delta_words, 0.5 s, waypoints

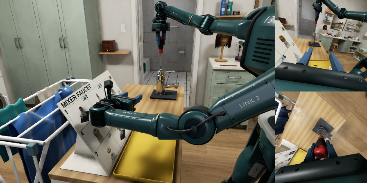R 142 154 1239, 1 100 -1, 81 0 58, 33. L -30 298 727, 48 6 88, 88 1 -48, 56. Base. Camera 508, -1 36 93, 100 3 0

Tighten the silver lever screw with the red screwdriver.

R right 0 ccw 62 tipleft 1 close 32 L right 0 B500500500
